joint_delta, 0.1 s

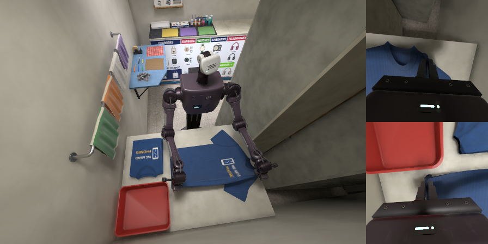R joints 33 11 -15 76 8 -102 91, 622 -274 141, 11 -26 -96, -99 0 -11, 7. L joints 32 15 -5 74 8 -98 80, 620 371 141, 11 26 -96, 99 0 11, 7. Torso joints 800. Base. Camera 738 -200 1212, -52 5 -85, 12 99 -2

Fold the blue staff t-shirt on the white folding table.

R507510501550504469497501 L503505510552505472492501 B500500500
